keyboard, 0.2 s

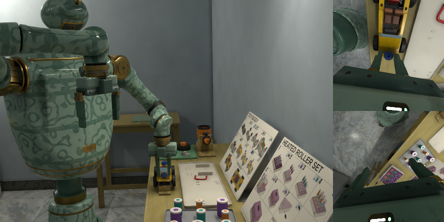R -194 182 941, 0 100 0, 63 0 78, 110. L -30 487 1329, 1 100 -1, 99 -1 -13, 33. Base. Camera 569, -1 17 98, 100 4 0

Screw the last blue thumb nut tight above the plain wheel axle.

L> d1 q24
